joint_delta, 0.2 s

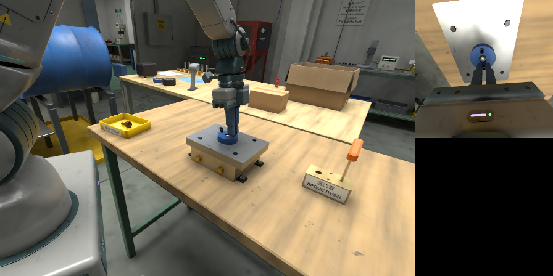R joints 2 25 18 110 -22 47 -83, 531 65 108, 6 -15 -99, 93 37 0, 8. Torso joints 511. Base. Camera 215 -352 342, 43 78 -46, 88 -47 4

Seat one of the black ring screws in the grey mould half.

R499499498502497497503493 B500500500
